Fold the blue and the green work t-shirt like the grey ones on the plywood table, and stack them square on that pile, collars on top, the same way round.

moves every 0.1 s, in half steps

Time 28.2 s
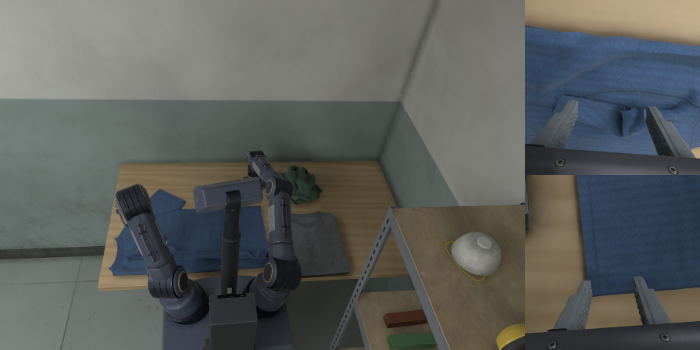C545 R523892598504596471401500487045e543812544 L420890515497596528401501488075e423760473

L506532466
L503516480501500501500
hold
hold
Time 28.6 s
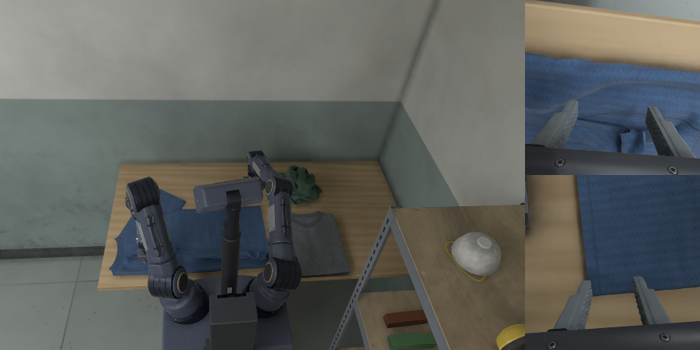C545 R523892598504596471401500487045e543812544 L421895510497596529401501487075e428761482

hold
L500508506504500501465
L497518511507500502500e525520557
L494524520510500502500e527532574
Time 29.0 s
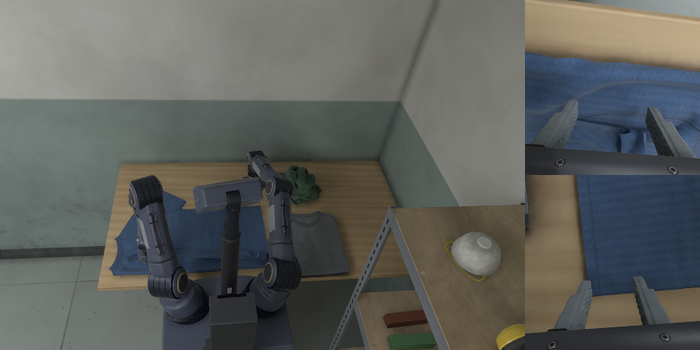C545 R523892598504596471401500487045e543812544 L420897512496595531401500487075e430763487

L494526528513500502500e523538575
L494520540513500502500e516534560
L494510548511500503500e509522535
L494502551510500502500e504512518
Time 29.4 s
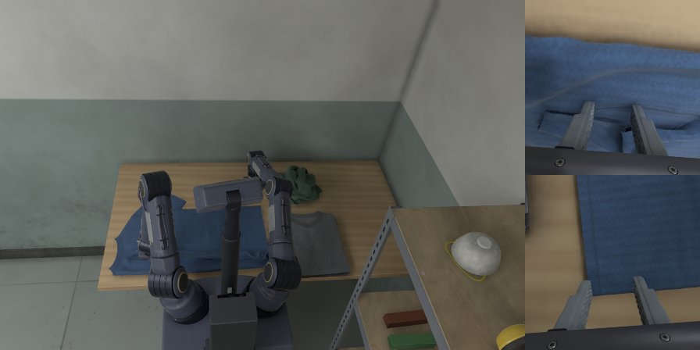C545 R523892598504596471401500487045e543812544 L419901520495592539401500487040e434770499

L495500552
L492498552504500501500
L492496555504500501500
L494496551
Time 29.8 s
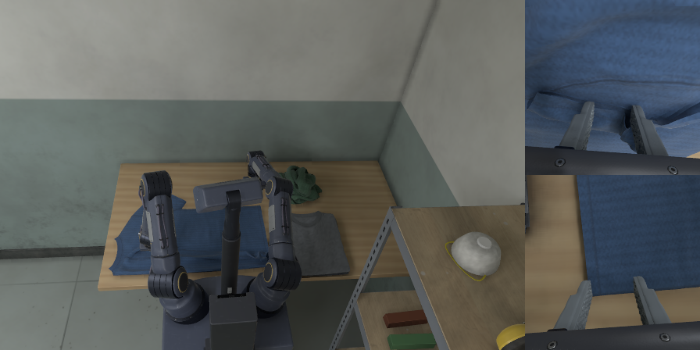C545 R523892598504596471401500487045e543812544 L417901531494590543401500487040e434771501

L494498554
L492498552
L494500551499500499500
L494500551496500499500
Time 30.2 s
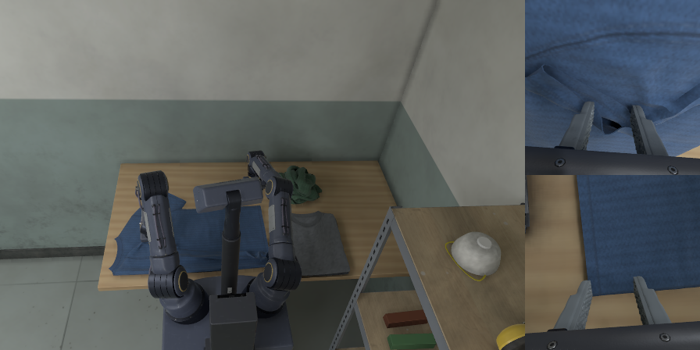C545 R523892598504596471401500487045e543812544 L416901542494590543401500487040e430772501

L495500549494500500500
L494500551492500500500
L494502548490500498500
L492500549492500500500
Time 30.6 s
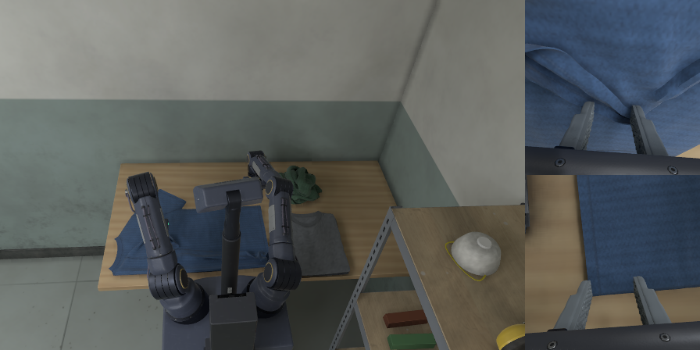C545 R523892598504596471401500487045e543812544 L414902554495593537401500487040e420775501

L495496549492500500500
L496488548490500498500
L495482547490500498500
L497474542490500498500
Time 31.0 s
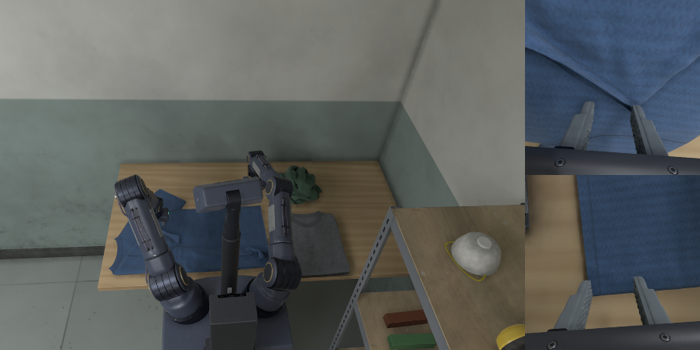C545 R523892598504596471401500487045e543812544 L413900565496595530401499487040e411780501

L499470537490500498500
L498468533490500498500
L498470530492500497500e486516505
L498474524493500498500e490514507
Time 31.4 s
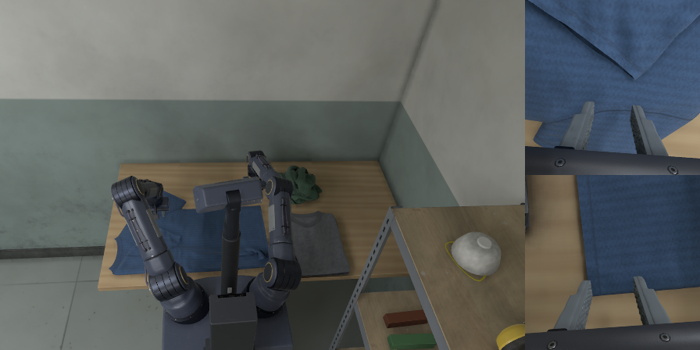C545 R523892598504596471401500487045e543812544 L412893573497597522401500487040e408783502

L498480516494500500500
L501490507
L501496501
hold
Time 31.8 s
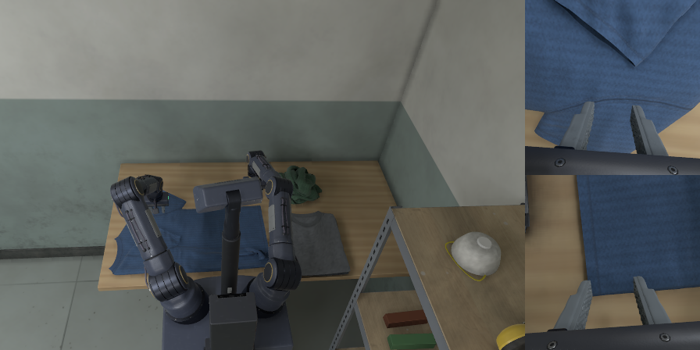C545 R523892598504596471401500487045e543812544 L412891575497598520401500487040e408784503

hold
R501500499500500500493 L500498514499500499497
L498498533497500500497
R500502500 L495500552494500500500
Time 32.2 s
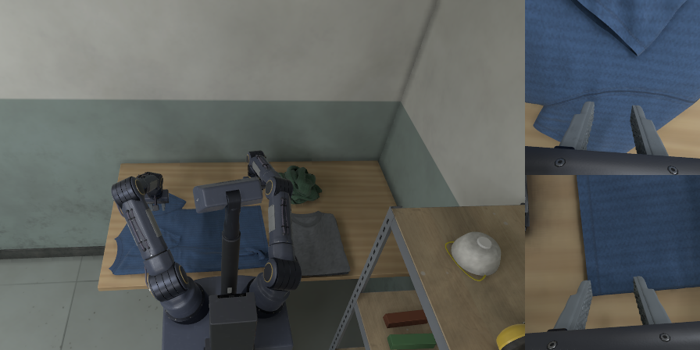C545 R523893598504595471401500487041e543812544 L412891580498598518401500487040e408786505

R500502500 L495500564494500500500
R500506500 L493500576494500500500
R500510500 L493500582496500499500
R500514500 L492504586497500500500
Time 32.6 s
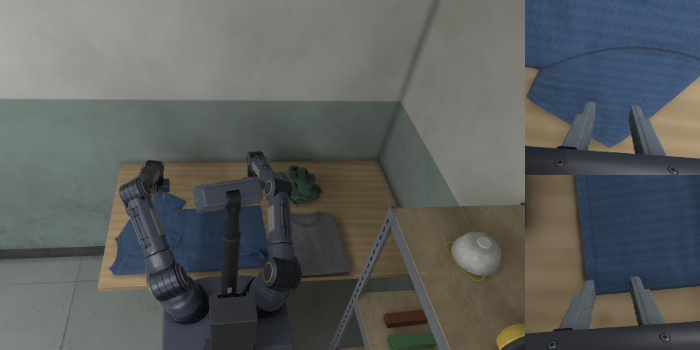C545 R523895599504595471401500487038e543814544 L410892597499599513401500487037e410798516

R500516500 L490508585499500501500
R501518501 L492522572
R501520501 L494534556
R500520500 L492538541
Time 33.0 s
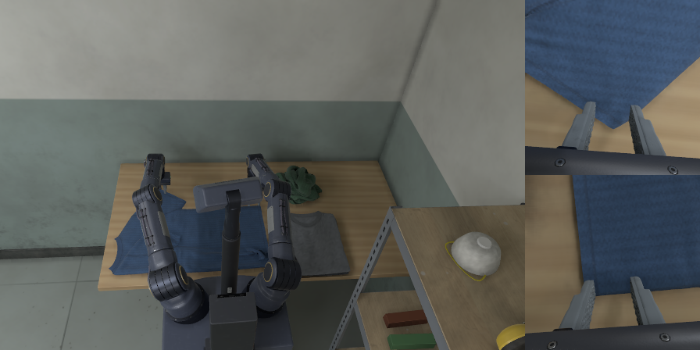C545 R523899600504595470401500487038e542817545 L408898611498599512401500487037e417817527

R500514500 L495530527
R501506499 L497516511
hold
hold
L500498497
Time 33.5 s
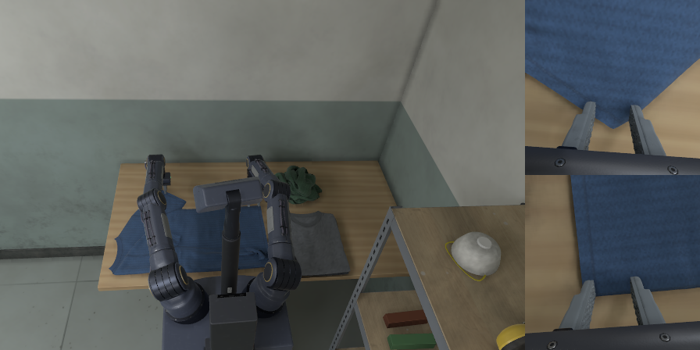C545 R523900600504596471401500487038e542819546 L408901614498599513401500487037e420826530

hold
hold
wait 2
L501496496
R501498496
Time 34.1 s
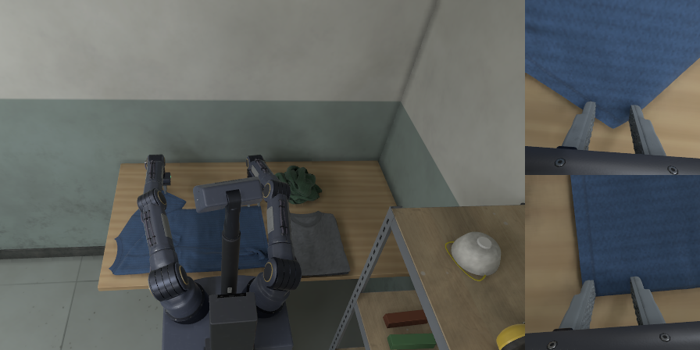C545 R523901600504595471401500487038e542819546 L408901614498599513401500487037e420826530

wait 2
L501498496
hold
R499504496 L501502496
R499512496 L501512496
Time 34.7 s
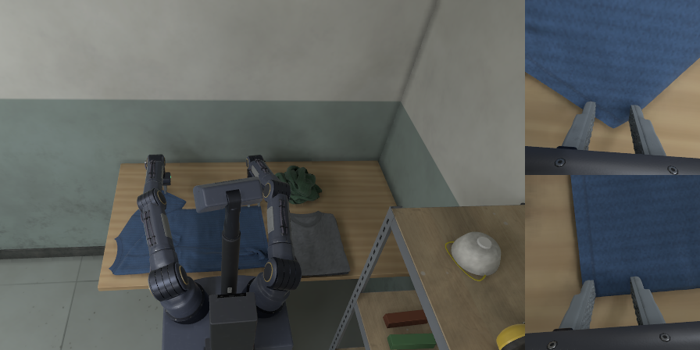C545 R523901600504595471401500487038e542818545 L408901614498599513401500487037e420826530

R500516494 L501516496
R501512496 L500512497
R501506496 L500506497
R501504496 L500504497
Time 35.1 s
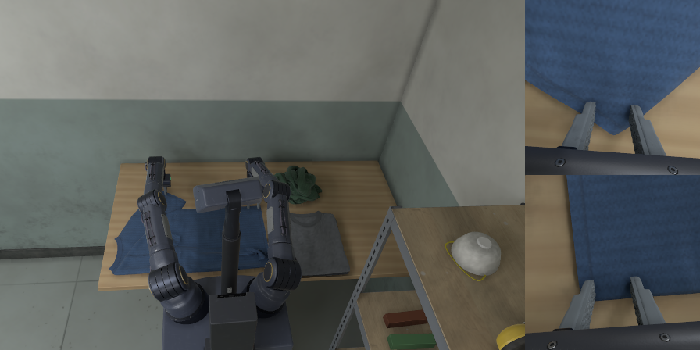C545 R522904599504595471401500487038e542819546 L408904614498599513401500487037e420828530

R501504496 L501504496
R501506496
hold
L501506499
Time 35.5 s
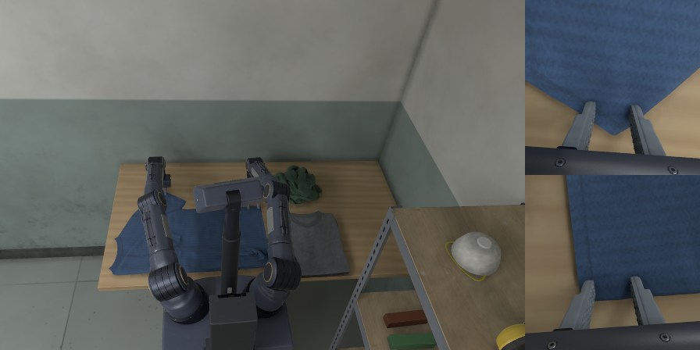C545 R522904599504596471401500487038e542819546 L408904614498599513401500487037e420828530

hold
hold
L501506496
hold
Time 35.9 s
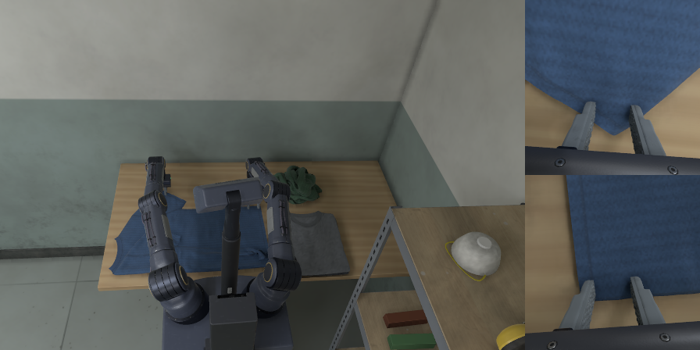C545 R522904599504596471401500487038e542820546 L408904614498599513401500487037e420829530

L501504496
R501504496
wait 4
R501504496500500500490 L501506496500500500490
R501504496500500500490 L501506496500500500490
